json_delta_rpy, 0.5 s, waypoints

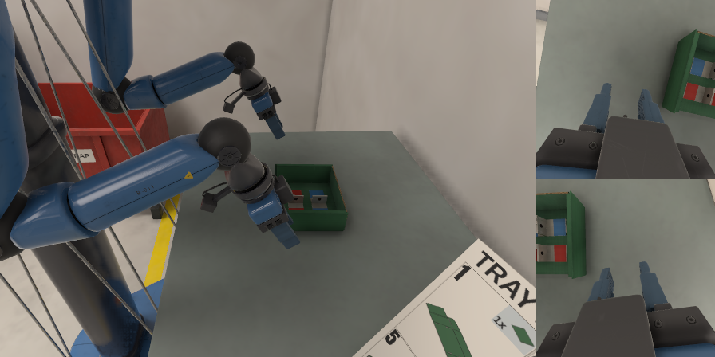R 382 -161 111, 47 5 -88, 10 -99 0, 39. L 408 228 111, 46 0 -89, 1 -100 0, 40. Base. Camera 300 -562 544, 8 79 -61, 100 -9 3

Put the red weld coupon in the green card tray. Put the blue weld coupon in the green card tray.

{"done": true}
